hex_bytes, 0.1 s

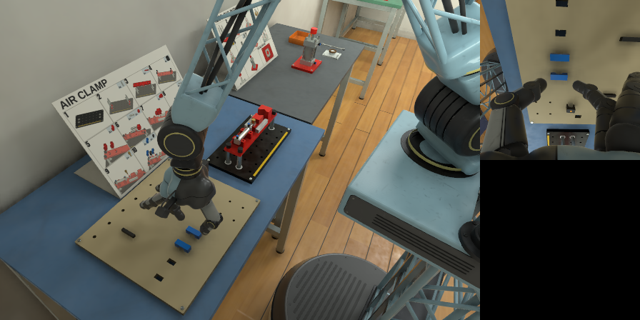R -85 627 449, -1 100 1, -86 -1 50, 49, tips 0 -37 176, 30 122 159, 0 35 178, -30 125 157. Camera 1547, 3 68 73, 100 -5 0

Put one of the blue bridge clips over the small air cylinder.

80080085A800800800B948008358018007F180F8007AB7F48007E581B
